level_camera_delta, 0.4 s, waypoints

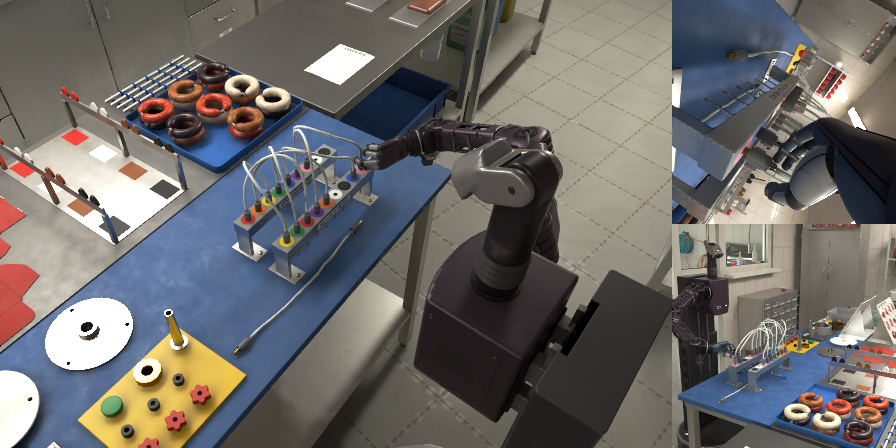R 64 930 1103, -86 24 45, -47 0 -88, 21, tips 12 23 105, 20 56 105, 5 56 105, -9 34 55, -18 33 50. Base. Camera 1077, 0 73 68, 100 0 0

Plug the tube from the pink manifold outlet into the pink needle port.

R500500500500500500489t500506500i500496500m500493500r500500500l501500500 B500500500
